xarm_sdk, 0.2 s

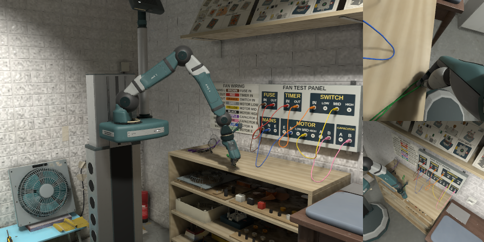R 381 408 25, -41 43 -81, 77 -31 -55, 0, tips 8 49 123, 18 41 122, 6 46 62. Base. Camera 1437 -798 457, -76 63 -14, 64 77 -1
arm.set_servo_cartesian([381.4, 408.2, 24.8, -145.5, -11.7, 60.1])
arm.set_gripper_position(0)
arm.move_thumb(7.9, 48.7, 122.7)
arm.move_index(18.4, 41.2, 122.0)
arm.move_middle(6.4, 45.6, 62.0)
base.move(0.0, 0.0, 0.0)

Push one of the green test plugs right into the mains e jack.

arm.set_servo_cartesian([381.3, 408.1, 25.0, -145.5, -11.8, 60.1])
arm.set_gripper_position(1)
arm.move_thumb(15.9, 37.7, 123.7)
arm.move_index(16.5, 56.2, 125.0)
arm.move_middle(6.4, 43.6, 68.0)
